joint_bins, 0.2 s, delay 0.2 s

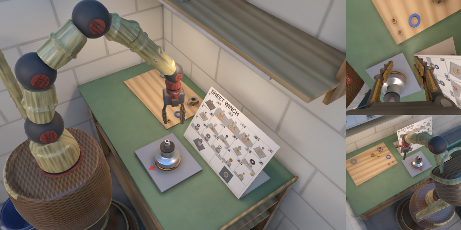R joints -2 12 37 94 -1 37 112, 557 20 130, -1 -1 -100, 94 -33 0, 65. Torso joints 228. Base. Camera 128 -777 1104, 33 61 -72, 88 -47 0

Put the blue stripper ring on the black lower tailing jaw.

117 145 123 110 128 134 139 125 128 128 128 128
